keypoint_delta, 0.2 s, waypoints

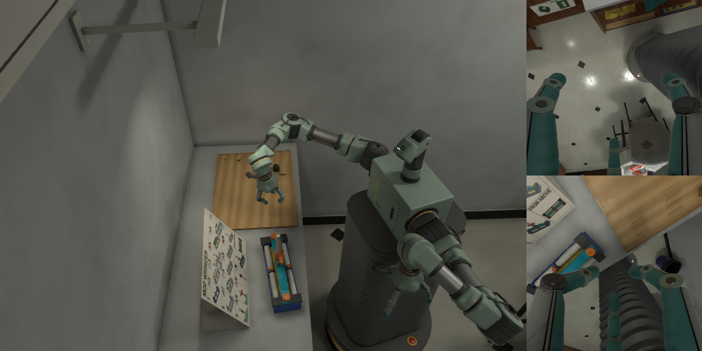R -37 1345 1206, 17 98 9, 86 -19 48, 49, tips 0 -33 146, 28 16 146, -28 16 146. L 357 1220 671, 0 100 0, -30 0 95, 142, tips 0 82 147, 71 -41 147, -71 -41 147. Base. Camera 1624, -4 71 71, 100 6 0

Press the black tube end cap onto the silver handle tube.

R510521581483497498485509476t500502500i498499500m502499500 L500500500500500501500500501 B500500500
